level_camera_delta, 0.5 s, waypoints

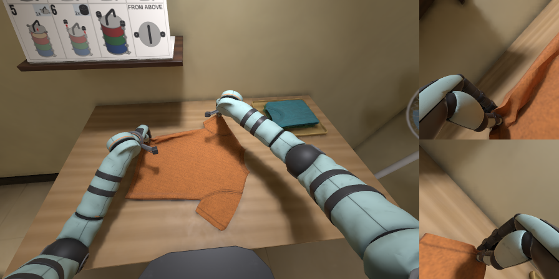R 51 503 560, -2 99 17, -9 -17 98, 0, tips 14 33 105, 18 41 105, 4 40 106. L -250 524 424, -3 95 31, 8 31 -95, 0, tips 12 -29 105, 16 -42 105, 4 -40 106. Base. Head -5 42. Camera 1332, 1 78 63, 100 -1 0

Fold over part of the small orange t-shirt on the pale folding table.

R500500500t500512496i499494497m500495497 L501499510484500499500t502480492i500513495m500508495 B500500500
